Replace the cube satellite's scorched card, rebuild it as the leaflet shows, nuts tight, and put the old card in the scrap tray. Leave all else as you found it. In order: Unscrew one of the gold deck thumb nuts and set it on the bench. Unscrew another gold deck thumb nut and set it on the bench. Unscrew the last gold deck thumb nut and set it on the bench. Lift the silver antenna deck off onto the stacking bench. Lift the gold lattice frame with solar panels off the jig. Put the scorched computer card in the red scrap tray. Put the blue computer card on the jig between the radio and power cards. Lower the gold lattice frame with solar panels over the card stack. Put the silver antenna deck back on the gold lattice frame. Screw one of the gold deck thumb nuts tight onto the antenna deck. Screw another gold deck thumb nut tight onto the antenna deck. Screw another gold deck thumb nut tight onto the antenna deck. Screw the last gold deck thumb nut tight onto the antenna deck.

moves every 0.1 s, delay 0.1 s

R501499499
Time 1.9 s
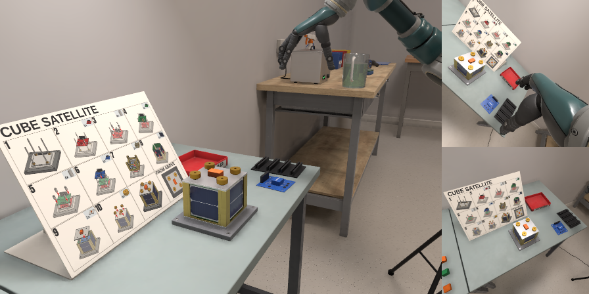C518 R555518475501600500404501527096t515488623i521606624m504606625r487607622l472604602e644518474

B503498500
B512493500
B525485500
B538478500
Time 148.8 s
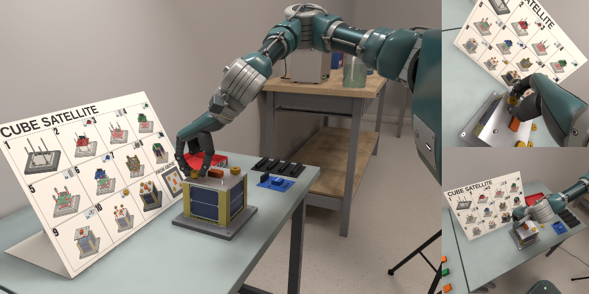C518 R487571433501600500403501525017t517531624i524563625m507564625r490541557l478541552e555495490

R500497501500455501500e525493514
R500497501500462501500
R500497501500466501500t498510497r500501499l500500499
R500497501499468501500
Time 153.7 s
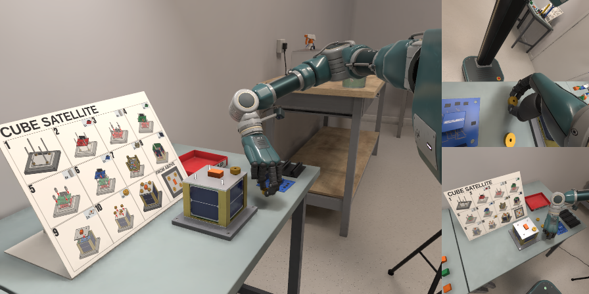C518 R531595457500600500541500409016t515531624i523562625m506564625r490543556l478542551e586518507

R500509498
R500503499t501506498i500497499m500496499
Rt500501500i500499500m500500501
Rt500499500i500501500m500501500
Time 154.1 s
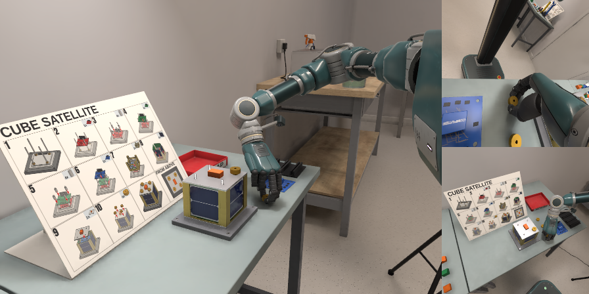C518 R531599457500600500541500409017t515531624i524563625m506564625r490543556l478542551e586520507

Rt500499500i500502500m500502500
Rt500498500i500502500m500503500
Rt500497500i499503500m500503500
Rt500495500i499504500m500505500
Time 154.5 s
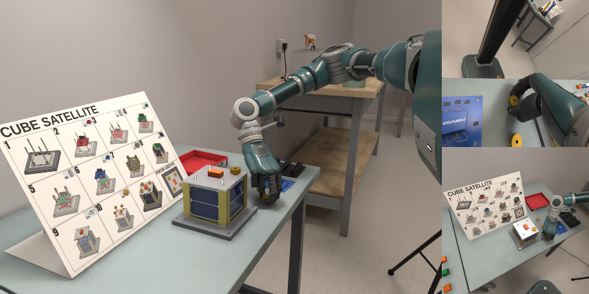C518 R530599457500600500541500409020t515530624i524565625m505566625r490543556l478542551e586520507

Ri500504500
Rt500496500i500504500m500504500
hold
hold
Rt500500501m501500500r500498510l501498509
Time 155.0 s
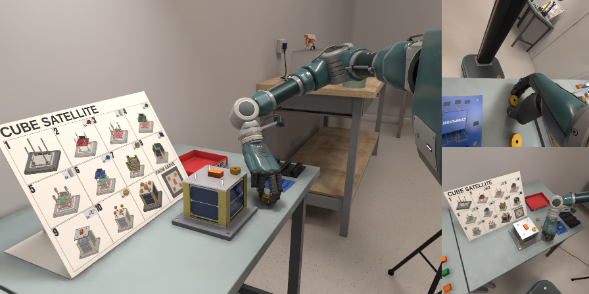C518 R530599457500600500541500409029t515525624i523569625m506571625r490543556l478542551e586520507

Rt501506499i500499500m501497499r500498509l501498508
Rt501512498i500496500m500494499r500499504l501499503
Rt501514497i500494499m500494499r500500497l501500498
R501499499t500495501i501500501m500501501r500500502l500500502
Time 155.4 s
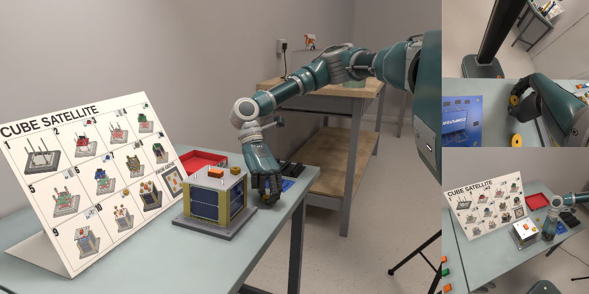C518 R530599457500600500541500409019t516533623i523567625m506567624r490541563l479539557e586520507

R501490499500501500500t499491502r500500502l500499502
R501478499500503500500t499490502i500503501r500500503l500500502
R500463498500513500500t500496500i500501500r500500502l500500501
R498453497500525500500t500500499
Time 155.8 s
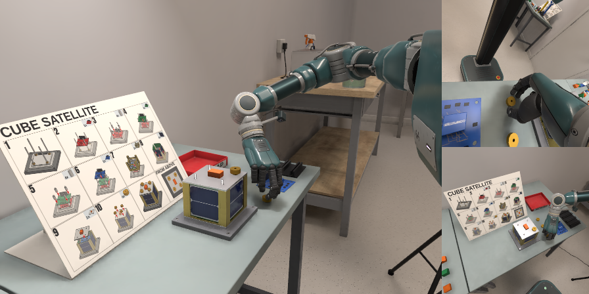C518 R530593457500600500539500408029t515524625i524568626m506568625r490540565l479539559e587519507

R496448495500535500500t500501500
R493447492499539500500t500501500
R486450486499536500500e521487501
R479455480499530500500e503487500
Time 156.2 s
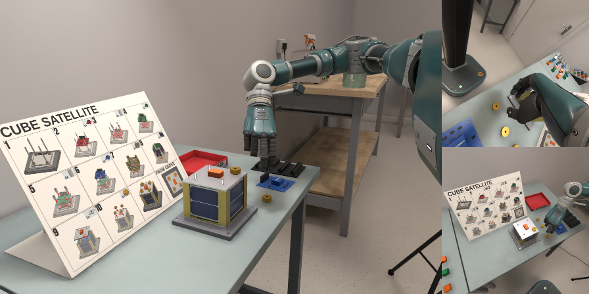C518 R528573455500600500491500400028t515525624i524568626m506568625r490540566l479539559e600515509

R470468473500518500500e479487498
R465482468e461490495
R466495470e458491493
R473503475500500500500e464498492
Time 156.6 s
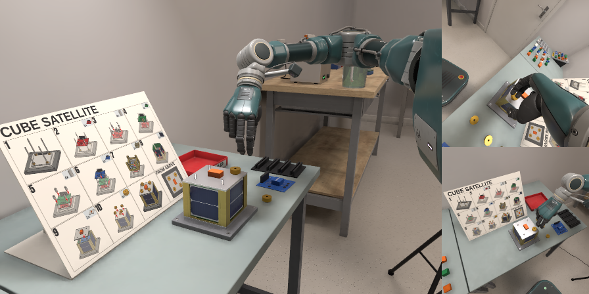C518 R516562444500600500470500405028t515525624i524568626m506568625r490540566l479539559e593509508

R485510485e480501495
R495514493
R500511499
hold
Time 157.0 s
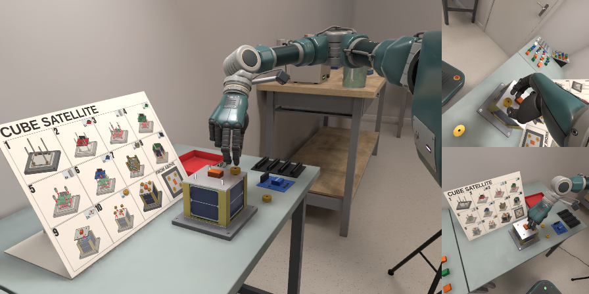C518 R510566440500600500470500405028t515525624i524568626m506568625r490540566l479539559e583509506

hold
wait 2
R501506498
R501512497
R501515497
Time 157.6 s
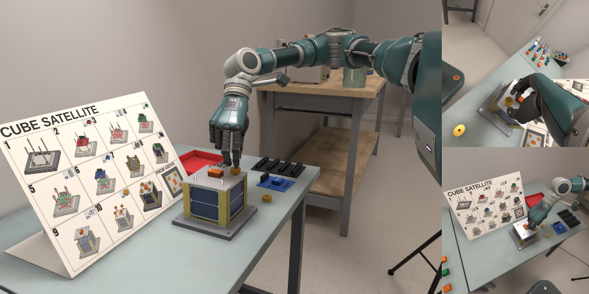C518 R510567440500600500470500405028t515525624i524568626m506568625r490540566l479539559e583509506

R500512498
R500507498
hold
hold
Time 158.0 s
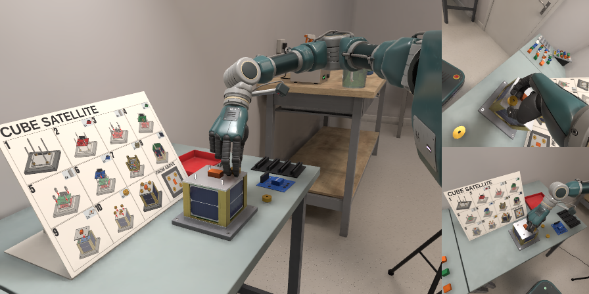C518 R510572439500600500470500405028t515525624i524568626m506568625r490540566l479539559e582511506

Rt500502500i500497500m500497500
Rt500504500i500494500m500495500
Rt500504500m500495500
Rt500504500i500495500m500495500
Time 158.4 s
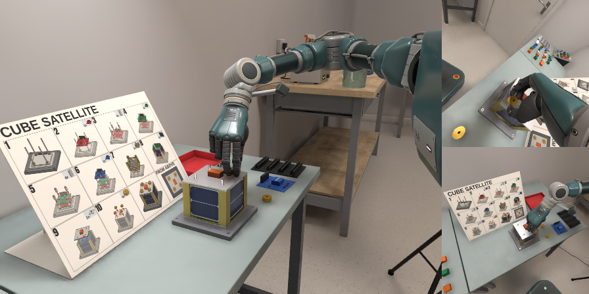C518 R510572439500600500470500405022t515528624i524565626m506565625r490540566l479539559e582511506

R501500499t500504500i500499499
Rt500501500i499497499m500499500
Rt500506498i499495498m500497498r500500498l500500499
Rt501511496i499492498m500495497r500500497l501500497
Rt501513496i499491498m500494497
Rr500500497l501501497
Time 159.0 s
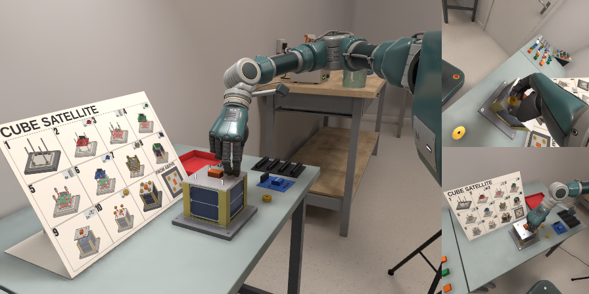C518 R510572439500600500470500405017t515530624i524563625m506562625r490540564l479539558e582511506

Rr500500497
Rl500500498
Rt502512497r500500497l500500498
hold
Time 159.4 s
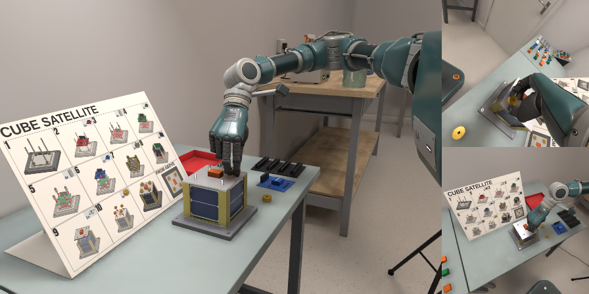C518 R510572439500600500470500405016t515531624i524563626m507562625r491540561l479540555e582511506

R501499499500493500500r500501497l500501498
R501499499500480500500
R501500499501467500500
R501500499501457500500i498491497r499501498l500501499e466502487
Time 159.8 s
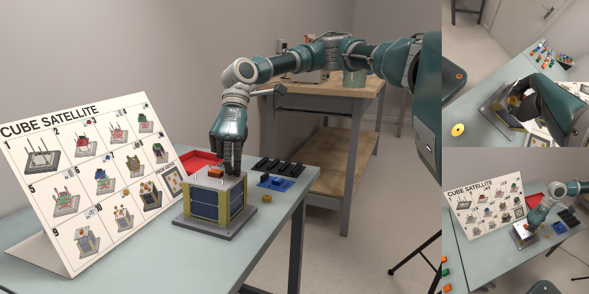C518 R510572439500600500481500402016t515531624i524563626m507562625r491541558l479541552e580512505

R501499498501452500500
R501499498500450500500
R501499498500450500500e461502478
R501499498501451500500
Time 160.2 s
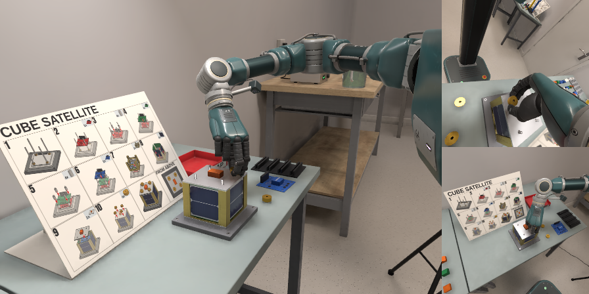C518 R509572439500600500543500410016t515531624i524563626m506562625r490542556l478542551e565513499

R501499498501451500500e466496476
R501499498501451500500
R501499498501450500500e471492475
R501499498501450500500e475484476
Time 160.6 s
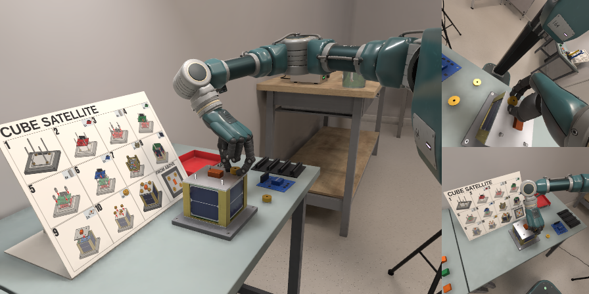C518 R509572439500600499591500458016t516530624i524563626m506561624r490542556l478542551e551513490

R501498498501453500500e480473477
R501499498501458500500e485476481
R500499499t500506498i499496499m500498499r500501500e493482489
R500498499500506500500t499500500i500499500m500501500r500500499e501494500
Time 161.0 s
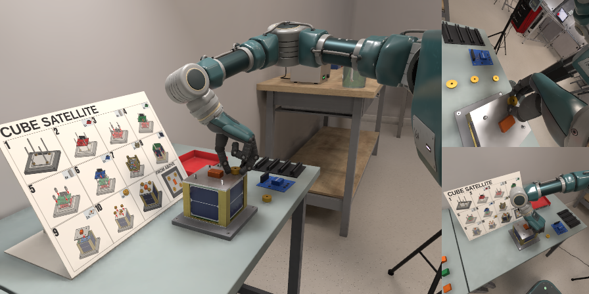C518 R510572439500600500598500522016t516530624i524563626m506561624r490542556l478542551e543504482

R500498499500533500500t500499500i500501500r500499500
R500498500500550500500t500498500i500501500m500501500r500499500e516506518
R500498500500557500500t501498500i500502500m500502500
R501498500499559501500r500501500e529503527
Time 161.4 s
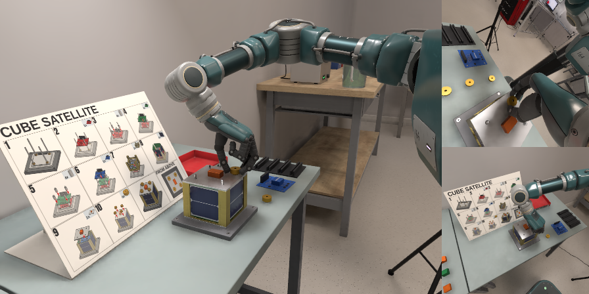C518 R509572439500600500600500491021t515528624i524564626m507563625r490541556l478542551e546504484

R501499500499559501500
R501499500499560500500i500501500m500501500r500500501l500499501e541502530
R501499499499560500500r500499502l500498502
R501499499499560500500t499500500e548497526
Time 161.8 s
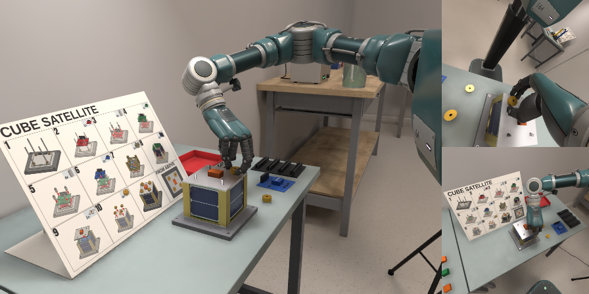C518 R509572439500600501561500421023t516527624i524566626m507565625r490542557l478541552e559505495

R501500499499555500500r500500502l501500502
R501500499499547501500m500501500r500500504l500500503
R501501498499535501500t500505500i500494499m500496500r500499507l501499506
R501501498499522501500t500505500e518497506
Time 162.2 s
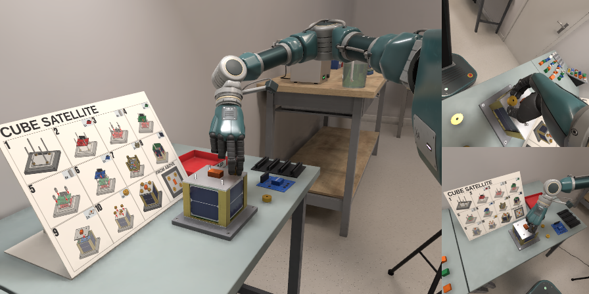C518 R510572439501600500491501400024t515527624i524567626m507566625r490541560l478540555e576504503

R500501499500504500500t500505500m500501500
R500501499500484500500t500503499i499499499m500499499
R500501499500468500500t501508498i499496499m499496499r500501498l500501498
R500500499500457500500t501513496i499493498m499494498r500500497l500500497e467505487
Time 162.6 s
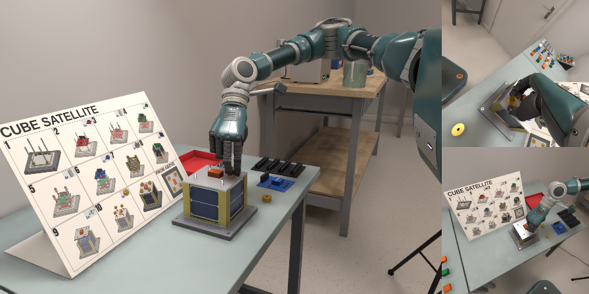C518 R510572439500600500481500402019t515530625i524563625m507565625r490540566l479539559e578503504

R500500498501452500500t500513496i499492498r500500497l501500497
R500500498501450500500t499513496i499491498m500494498r500500497l501501497e461501480
R501499498500450500500r500500497l501501498
R501499497500449500500r500500497l500500498e462500475
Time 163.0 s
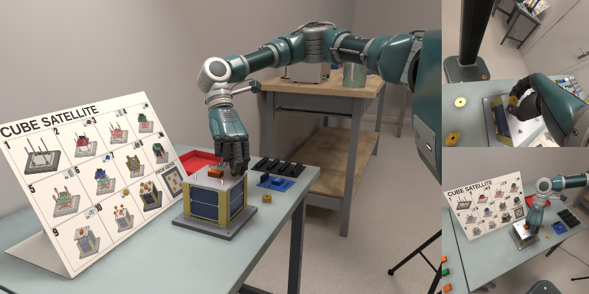C518 R509572439500600500542500409016t517532624i524563625m506564625r490540562l479539556e564505498

R501500497501449500500i498493498r500500497l500500498
R501499497501450500500e468498474
R501499497501450500500r500501498l500501498
R501499497500450500500e477494477
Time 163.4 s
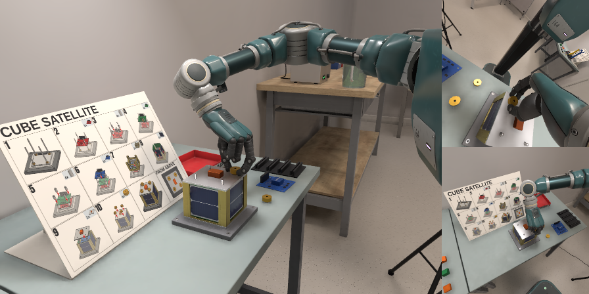C518 R509572439500600500590500457016t516531624i524562626m506563625r490540558l479540553e551505489

R501499497500452500500
R501499497501457500500t499514496r499501499l500501499
Rt499507498i499496499m500497499r500501499
R501499498501505500500t500499500i500499500m500499500r500500501l500500501e500500500
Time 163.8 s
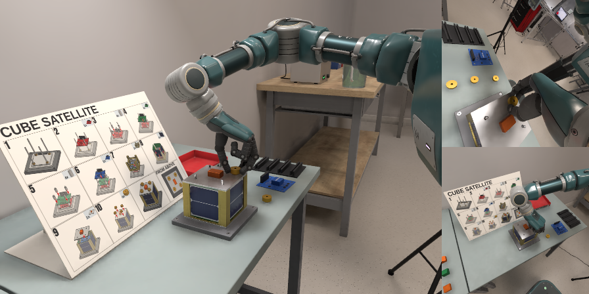C518 R509572439500600500598500520016t516531624i524562626m506563625r490541557l479541552e543503481

R501498498500532500500i500501500m500501500r500499501l500499501
R501498499500549500500t500499500i500501500m500502500e517503518
R500498500499556500500t500498500i500502500m500503500
R500498500500558500500m500502500e530502527
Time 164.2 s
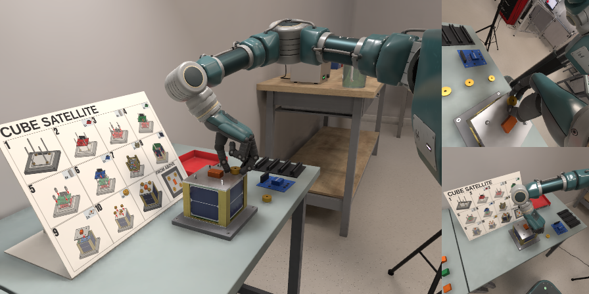C518 R509572438500600500599500490020t516529624i524565626m506564625r490541558l478541552e546504484

R501498500500559500500
R501499500500559500500i500502500r500500501l501500501e541502530
R501500500499559501500r500500504l501499504e547500530
R501500500499559501500t499499500i500501499r500499504
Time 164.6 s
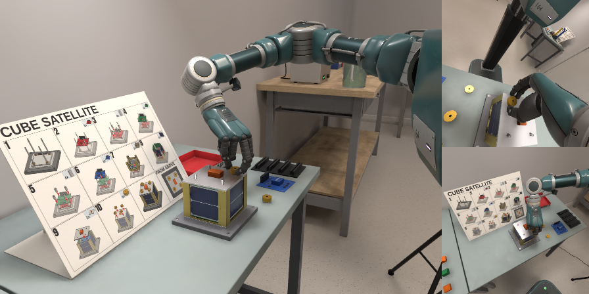C518 R509571439501600501561500421023t516527624i524566626m506566625r490540558l478540553e559505495

R502500499499554501500m500501500r500498503l500500503e545496521
R501500499499546501500r500500502l500500503
R501501498499535501500t499505500i500496500m500496500r500501504l500499503
R501501498499522500500t500505500
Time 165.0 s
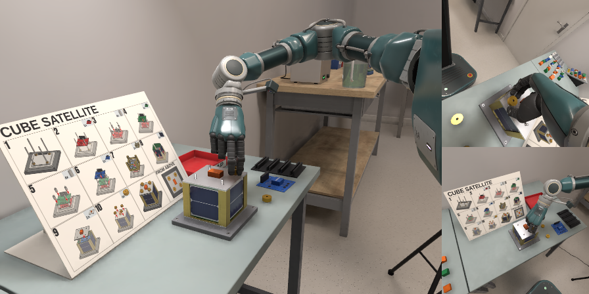C518 R510572439500600500491500400025t515527624i524567625m506567625r490539563l479540557e576503503

R501501499500511500500t500505500i500496500m500496500
Rt501502499i499499500m501500500
Rt501508498i499497499m500498499r500500499l500501499
Rt501513496i499494498m500495498r500500497l501500497
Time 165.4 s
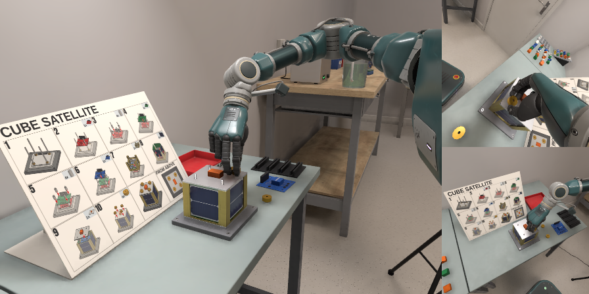C518 R510572439500600500470500405019t515530625i524564626m506563625r490540566l478539559e581503505

Rt502514496i499493498m499494498l501501497
R501500498500498500500i499493498m500494498r500500497
R501500498500487500500r500500497l501501498
R501500498500473500500r500500497l500500498e481504494
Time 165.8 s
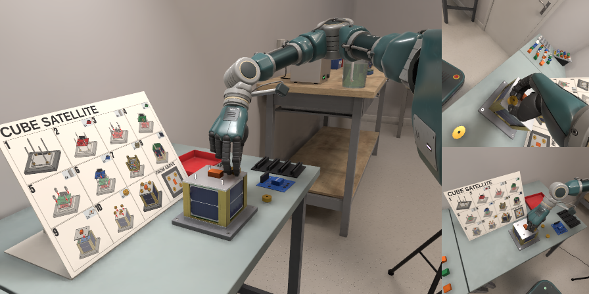C518 R510572439500600500471500404016t514531624i524564625m506562625r490540563l479540556e580503505

R501500498501461500500r500500497l500500498
R501499498501454500500
R501500498500451500500t501513496r500501497l500501498e462503482
R501500498500450500500
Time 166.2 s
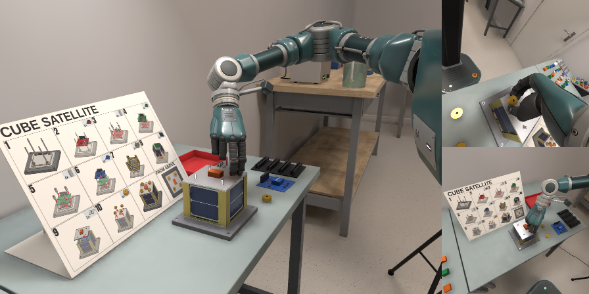C518 R509572439500600500518500402016t515531624i524564625m506562625r491540559l479540554e570505501

R501499498501451500500e462498476
R501499498501451500500i499493498r499501499l500501499
R501499498501451500500e468498475
R501499498501450500500
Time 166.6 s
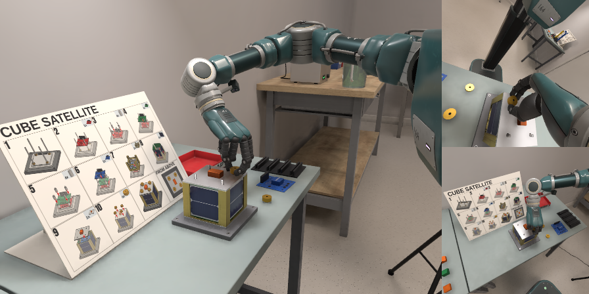C518 R509572439500600500577500436016t515531624i524563625m506562625r490541557l478541552e555505492

R501499498501450500500r500501499l500500499e476495477
R501499499501451500500
R501499499501455500500
R501499499501465501500t500510497i499495498m500497498e490495488
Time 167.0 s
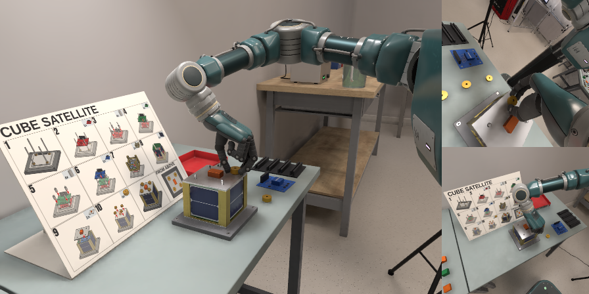C518 R509572439500600499600500500016t515531624i524563625m507562625r490542556l478542551e545504483

R501499499501492501500t500503499i500498499m500499499
R501498499500520500500t500499500i500501500m500501500
R500498500500542500500t500499500i500501500m500501500e512505514
R500498500500553500500t501499500i500502500m500502500
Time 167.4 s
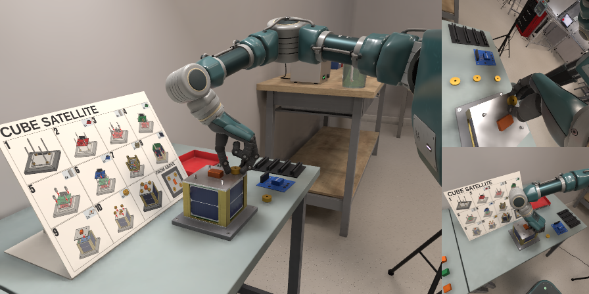C518 R509572438500600500599500516019t515530624i524564625m507563625r490542556l478542551e543503482

R501498500500559500500t501499500i500502500e526503525
R501499500499560500500
R501499500499560500500e539502530
R501499499499560500500
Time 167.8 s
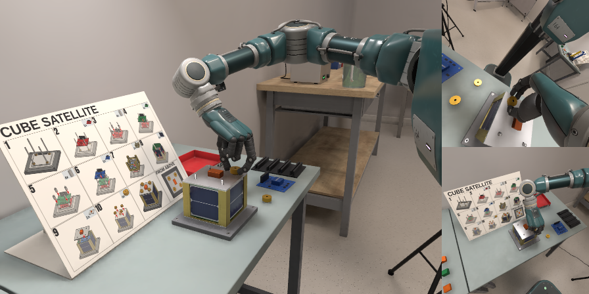C518 R509571439500600500582500443022t515528624i524566625m507564625r490542556l478542551e553505491

R501499499500560500500e546498527
R501500500500558500500
R501500499499551501500m500501500r500499502l500499501e542495518
R501501499499542501500t500503500i500498500m500498500r500498510l501497509
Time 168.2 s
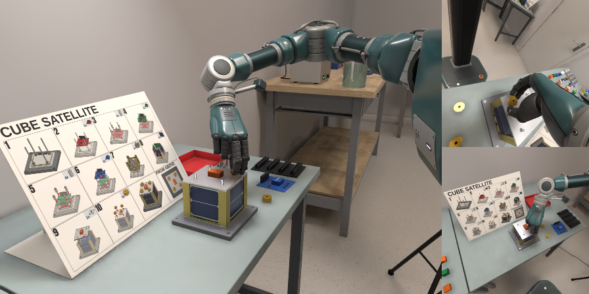C518 R510571439501600501515501401023t515528624i524567625m507565625r490542556l478542551e571504501

R500501498499528501500t500505500i500496500m500501500
R500501498499514501500
R500501499500494501500t500499500i499496500
R501500499501476500500t500504499i499499500m500498500
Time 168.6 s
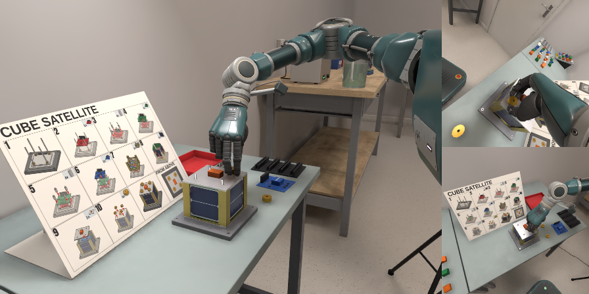C518 R510572439500600500473500404020t515530625i524564625m507566625r490540565l479539559e580503505

R500500499501461500500t500510497i499497499m499495499r500500498l500501498e470504489
R500500498500454500500t501515496i499494498m499493498r500500497l501500497
R500500498500451500500r500500497l501500497
R500499497500450500500t499513496i499493498r500500497l501501497e460501478
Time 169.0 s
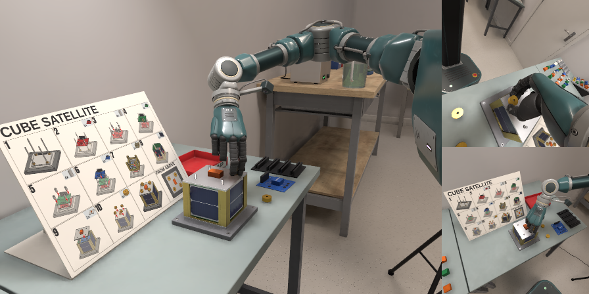C518 R510572439500600500518500402017t516532624i524564625m506564625r490540564l479539558e570504501

R500499497501450500500r500500497l501501497
R501499497501450500500r500500497
R501499497501450500500r500500497l500500498e466499474
R501499497501450500500
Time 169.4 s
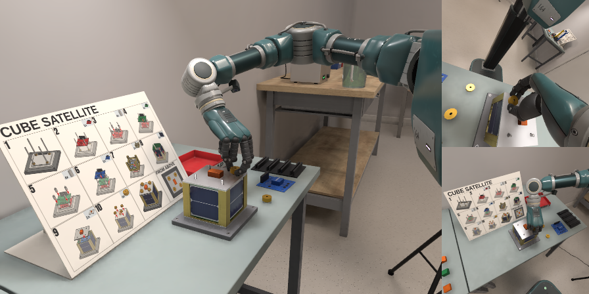C518 R509572439500600500576500435016t517532624i524563625m506564625r490540560l480540554e555505493

R501499497501450500500t498513496i499494498r500501497l500501498e475494476
R501499497501451500500
R502499497501454500500
R502499497501463500500t498510497i499496499m500496499r500501499e489495487
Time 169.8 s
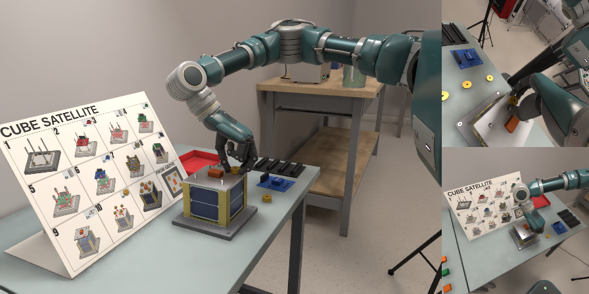C518 R509572439500600500600500498016t516532624i524563625m506564625r490541557l479541552e545504484

R501498497500490500500t499503499i500498500m500499500r500500501
R501498498500519500500t500499500i500501500m500501500
R501498499500542500500t500499500m500501500e512505514
R501498500500554500500t500498500i500501500m500502500
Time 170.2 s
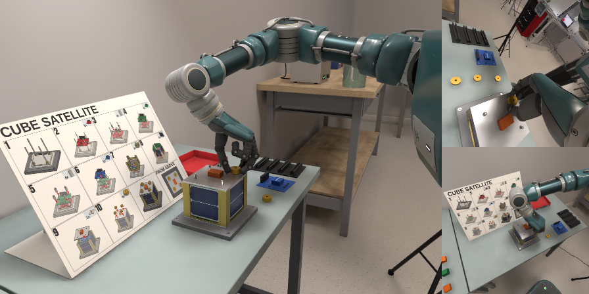C518 R509572439500600500599500516019t517531624i524564626m506564625r490541557l479541552e543503482

R501498500500559500500i500501500e527504526
R501499500499559500500m500500499
R501499500499559500500m500499500e538501529
R501499500499559500500
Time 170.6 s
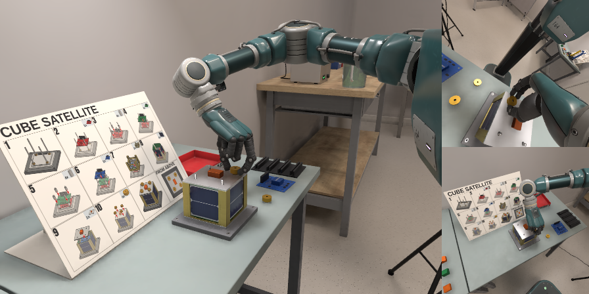C518 R509571439500600500582500443022t516528624i524566625m506566625r490541558l479541552e553505491

R501499500500559500500t500499500r500499501l500499502e546498527
R502500500500557500500
R502500499499551501500m500501500r500500502e542496518
R501501499499541501500t499503500i500497500m501498500r499500508l500499506
